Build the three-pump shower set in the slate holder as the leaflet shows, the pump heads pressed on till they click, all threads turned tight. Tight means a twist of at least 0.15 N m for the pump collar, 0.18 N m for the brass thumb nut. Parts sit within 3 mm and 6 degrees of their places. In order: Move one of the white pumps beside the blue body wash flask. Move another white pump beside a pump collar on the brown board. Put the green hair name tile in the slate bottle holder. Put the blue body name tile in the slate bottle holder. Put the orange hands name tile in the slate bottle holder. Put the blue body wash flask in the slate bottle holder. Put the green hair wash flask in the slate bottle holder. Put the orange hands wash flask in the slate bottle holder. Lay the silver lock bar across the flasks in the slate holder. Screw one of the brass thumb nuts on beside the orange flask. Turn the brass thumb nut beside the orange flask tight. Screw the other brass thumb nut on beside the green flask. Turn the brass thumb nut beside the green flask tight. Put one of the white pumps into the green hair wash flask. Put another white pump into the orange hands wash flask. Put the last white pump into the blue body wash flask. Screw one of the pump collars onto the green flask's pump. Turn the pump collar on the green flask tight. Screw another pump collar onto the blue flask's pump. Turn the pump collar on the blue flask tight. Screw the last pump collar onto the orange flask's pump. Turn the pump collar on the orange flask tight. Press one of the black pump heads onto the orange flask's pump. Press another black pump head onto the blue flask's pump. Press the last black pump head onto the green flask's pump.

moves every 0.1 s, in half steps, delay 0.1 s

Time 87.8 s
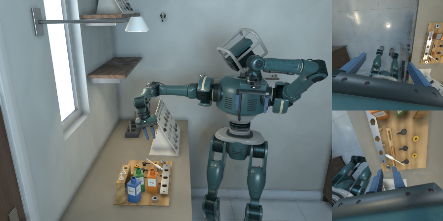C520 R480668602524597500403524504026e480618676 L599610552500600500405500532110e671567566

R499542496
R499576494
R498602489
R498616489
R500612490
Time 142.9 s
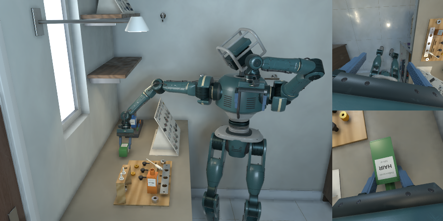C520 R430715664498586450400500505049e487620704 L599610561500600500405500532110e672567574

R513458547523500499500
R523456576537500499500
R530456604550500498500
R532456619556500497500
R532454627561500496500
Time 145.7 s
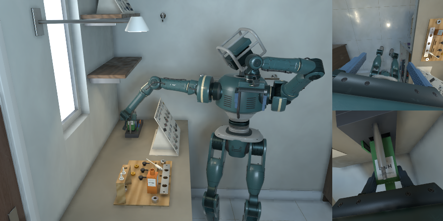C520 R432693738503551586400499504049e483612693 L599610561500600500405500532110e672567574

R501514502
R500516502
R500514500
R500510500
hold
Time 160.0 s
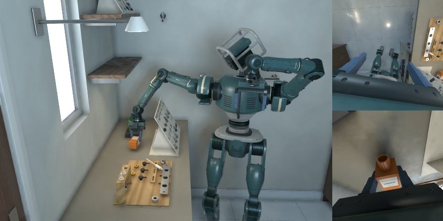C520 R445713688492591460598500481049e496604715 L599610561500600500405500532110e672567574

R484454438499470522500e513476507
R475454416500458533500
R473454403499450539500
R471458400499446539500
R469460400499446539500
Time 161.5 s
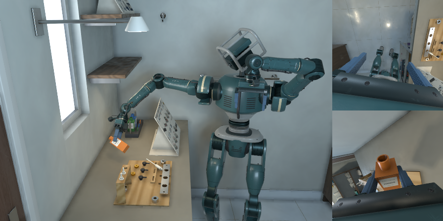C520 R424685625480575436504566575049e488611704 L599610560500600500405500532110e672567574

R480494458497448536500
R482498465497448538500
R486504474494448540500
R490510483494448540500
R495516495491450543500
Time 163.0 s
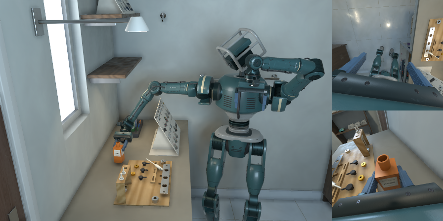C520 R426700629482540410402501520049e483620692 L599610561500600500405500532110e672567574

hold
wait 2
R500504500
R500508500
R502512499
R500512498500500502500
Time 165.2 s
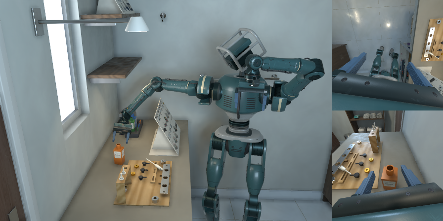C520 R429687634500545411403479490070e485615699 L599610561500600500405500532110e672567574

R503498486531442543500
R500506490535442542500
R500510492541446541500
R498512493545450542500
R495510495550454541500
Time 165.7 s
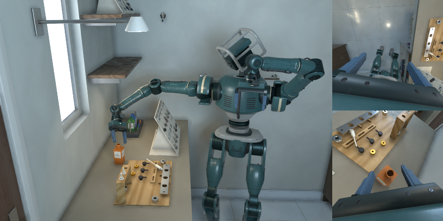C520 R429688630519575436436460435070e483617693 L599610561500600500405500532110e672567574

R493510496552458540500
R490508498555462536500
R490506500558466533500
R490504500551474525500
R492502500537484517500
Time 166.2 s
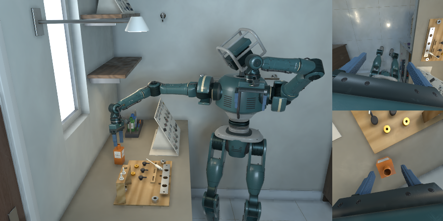C520 R428690629505599485475487404070e481619686 L599610561500600500405500532110e672567574

R496500501520492509500
R500500502510496502500
hold
hold
hold
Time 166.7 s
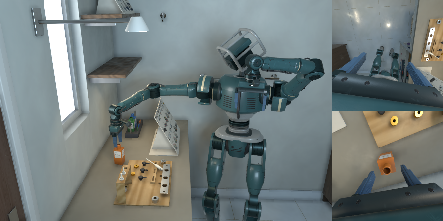C520 R427690629500600499481499402070e480621681 L599610561500600500405500532110e672567574

hold
R500502500
hold
R502502500
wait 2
R500502500
R500508500
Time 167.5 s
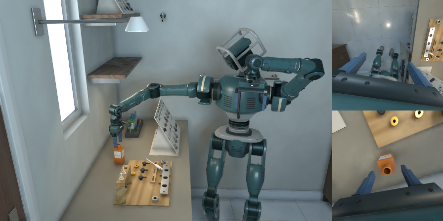C520 R427690629500600499481499402070e480621681 L599610561500600500405500532110e672567574

R500516500
R500530502
R499542504
R499544504
R500538502
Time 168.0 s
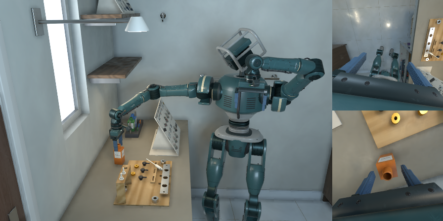C520 R427697630500600499481499402070e480623680 L599610561500600500405500532110e672567574

R500526500
R500514500500500502460
R500506500500500502460
R500502500500500500460
R500500500500500500460
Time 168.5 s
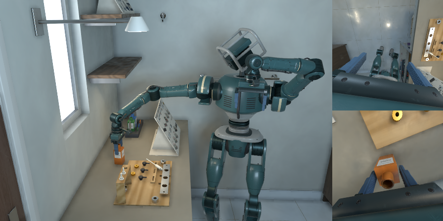C520 R427703630499600499481499402055e480624679 L599610561500600500405500532110e672567574

R500500500498500500460
R500500500500500500490
R500498500500500500490
R503492505500502500490
R505486514500508500500
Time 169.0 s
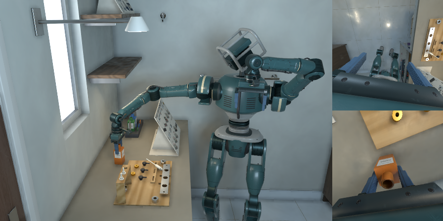C520 R427702630500600499481499402049e480624679 L599610560500600500405500532110e672567574

R517478541500526500500
R528472569498544500500
R540472598498560500500
R546476614500570500500
R550478622500574498500e548440596
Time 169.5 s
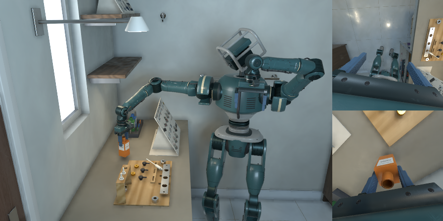C520 R434696647499600498447498415049e483615694 L599610561500600500405500532110e672567574

R550476622499576498500
R550476622499576498500
R550478622500576498500
R549478617500572498500e567452562
R545478610500568498500e567460554
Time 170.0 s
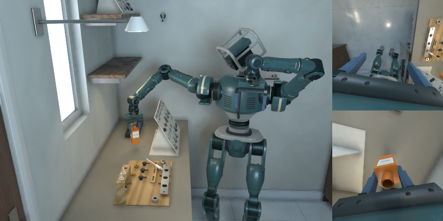C520 R448690679499600498405499470049e498599716 L599610561500600500405500532110e672567574

R535484583500552498500
R522490553500534498500
R510496527500516500500
hold
hold
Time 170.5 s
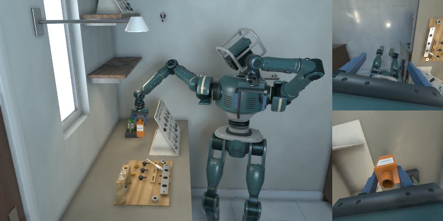C520 R455687696499600498400499505049e510591725 L599610560500600500405500532110e672567574

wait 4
R498498500
hold
hold
hold
B496499500
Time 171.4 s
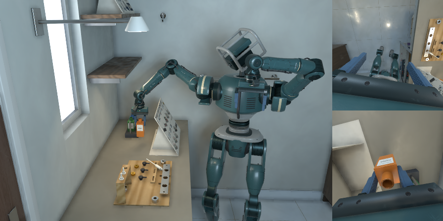C520 R454687696499600498400499505049e510591725 L599610561500600500405500532110e672567574

B485496500
B470492500
R501500504500500500500 B457488500
B448486500
B447485500
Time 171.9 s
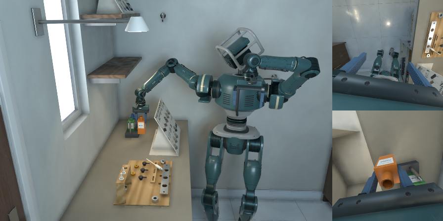C520 R455687710499600499400499504049e511591737 L600610575500600500405500532110e672567585

B452487500
B462490500
B476494500
hold
R499500496
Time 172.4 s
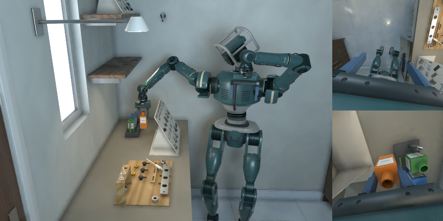C520 R456687732499600498400499505049e512591761 L601609597500600500405500532110e674567609

hold
hold
hold
hold
hold
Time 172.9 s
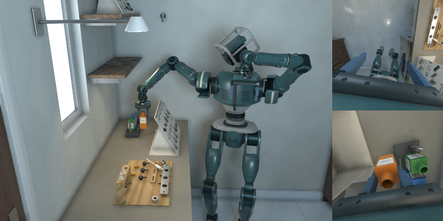C520 R456687731499600498400499504049e512591760 L601610596500600500405500532110e674567609

hold
hold
R504494517
R507486539
R511476571
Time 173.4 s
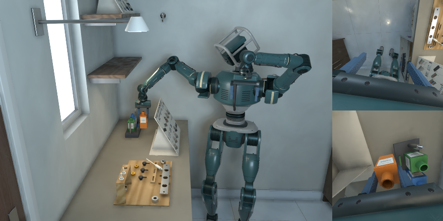C520 R456687733499600499400499504049e513591761 L601610596500600500405500532110e674567609

R513468598
R506462611
R493464614e535510525
R467468607e509524515
R447478596e479534501
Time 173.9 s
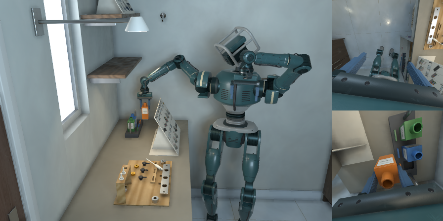C520 R457678760499600498400499504049e524590768 L601610596500600500405500532110e674567609

R434502574502500499500e451548488
R430530551
R430560526
R435578507
R447568497
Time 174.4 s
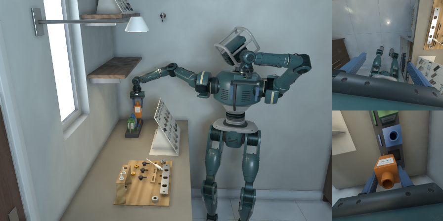C520 R440685775500600498400500504049e511604764 L601610596500600500405500532110e674567609

R464544495
R482520498
hold
hold
hold
R500502498
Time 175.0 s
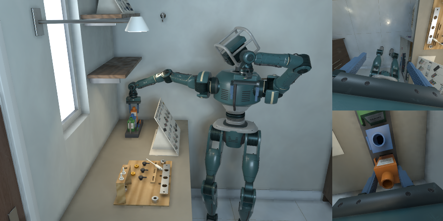C520 R433693775500600499400500504049e502614757 L601610596500600500405500532110e674567609

hold
R500506500
R500510500
R499514498
R499514498
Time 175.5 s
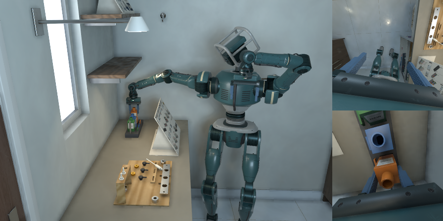C520 R433695774500600499400500504049e502615757 L601610596500600500405500532110e674567609

R500512500
R500508500
R500504500
hold
hold
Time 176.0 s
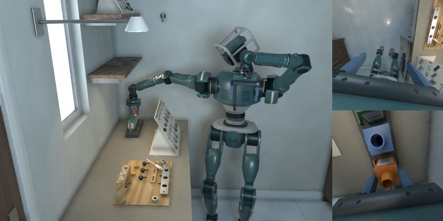C520 R433697774500600499400500504049e502617757 L601610596500600500405500532110e674567609

R500502500
R500508500
R500514500
R500516500
R500512500
R500508500500500500513
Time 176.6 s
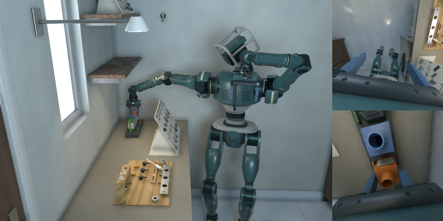C520 R433700774500600499400500504049e501619756 L601610596500600500405500532110e674567609

R500504500
R500502500
hold
R500498500
R500490500
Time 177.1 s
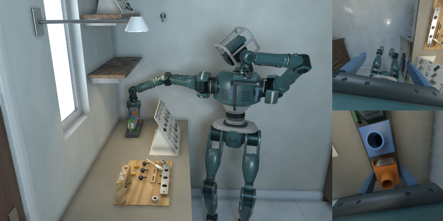C520 R433701774500600499400500504062e501619756 L601610596500600500405500532110e674567609

R500480498
R499466485
R500456465
R498454432
R496458400500500500494
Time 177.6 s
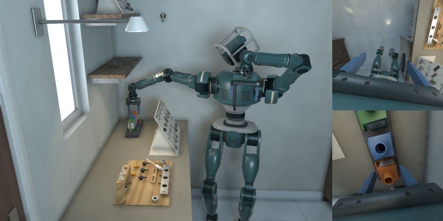C520 R433693769500600499400500504062e502613757 L601610596500600500405500532110e674567609

R496462382e502458492
R496462375e493470486
R494462373e486480480
R495464369
R499468370
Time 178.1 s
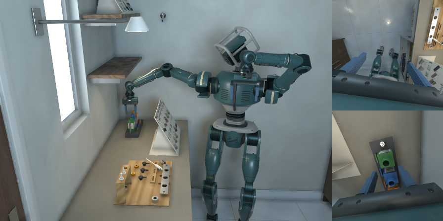C520 R432682737500600499400500504056e501603754 L601610596500600500405500532110e674567609

R509476370
R520488371
R530498371
R536504371
R540506372e474526465
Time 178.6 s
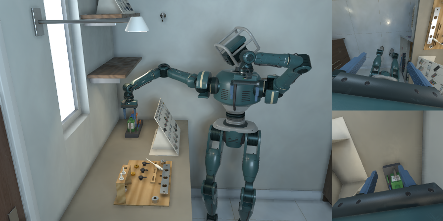C520 R436678701500600499400500504056e495602746 L601610596500600500405500532110e674567609

R540506372
R538506369498500501500
R540508370
R540508370
R540506370
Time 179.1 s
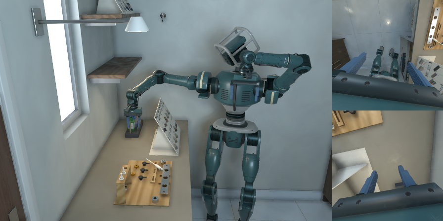C520 R447679667500600499400500504056e486611732 L601610596500600500405500532110e674567609

R540506372500502500500
R540506372
R540506370e492544391
R540506370e502538385
R540506370
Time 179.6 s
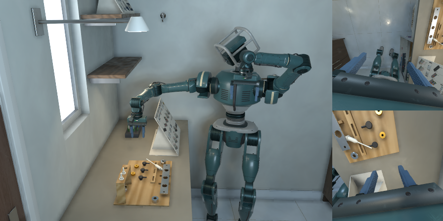C520 R458681632500600499400500505056e481626707 L601610596500600500405500532110e674567609

R543512375
R549516378
R561532394
R574548409
R583562422
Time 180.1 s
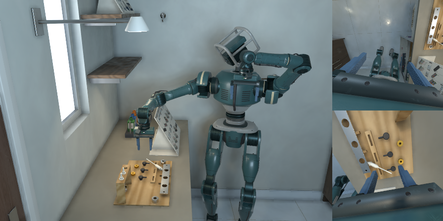C520 R472686600500600500400500505056e488633675 L601610596500600500405500532110e674567609

R590568429
R591570434
R585564439
R565548454
R543532469
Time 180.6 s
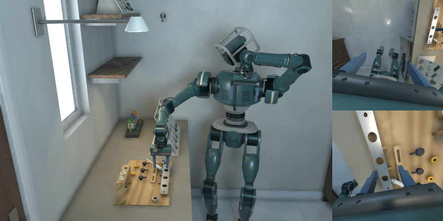C520 R495703582500600500400500505056e500642658 L601610596500600500405500532110e674567609

R520516486
hold
R498500500
hold
hold
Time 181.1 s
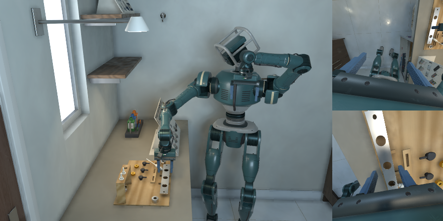C520 R499706579500600499400500505056e505643654 L601610596500600500405500532110e674567609

R500506500
R500514500
R500526500
R502536500
R502538500
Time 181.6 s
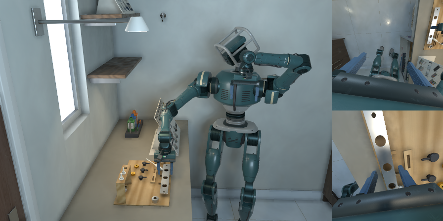C520 R499710579500600499400500505056e505644653 L601610596500600500405500532110e674567609

R500534500
R498522500
R500512500500500500460
R500506500500500500460
R500502500500500500460
